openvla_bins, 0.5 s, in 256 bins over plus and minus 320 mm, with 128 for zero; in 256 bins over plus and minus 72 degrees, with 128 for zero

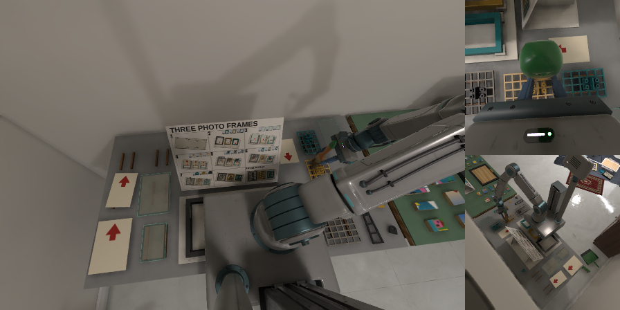R 371 11 794, -52 40 75, -11 -90 41, 35. Base. Head -6 62. Camera 797, 0 -47 -88

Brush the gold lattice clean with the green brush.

131 151 119 128 128 128 57 128 128 128 128 128
